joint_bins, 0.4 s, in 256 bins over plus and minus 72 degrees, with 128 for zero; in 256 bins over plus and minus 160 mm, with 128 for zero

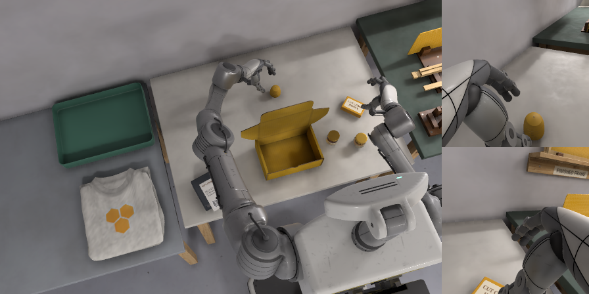R joints -2 23 -10 120 -7 -60 69, 589 -341 125, 49 26 -83, 75 -60 26, 77, tips 11 5 134, 25 97 136, 7 98 135, -11 44 71. L joints 72 21 -112 34 7 39 120, 770 -10 91, -26 -43 -86, -76 64 -9, 65, tips 12 -10 134, 25 -91 136, 7 -92 135, -11 -43 71. Torso joints 823. Base. Camera -37 299 1561, 37 -4 -93, -26 -96 -6

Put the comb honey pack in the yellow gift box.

126 121 130 126 128 120 135 189 128 128 128 128 128 128 128 128 128 128 128 128 128 128 128 128 128 128 128 161 128 128 128 128 128 128 128 128 128 128 128 128 127 128 128 128
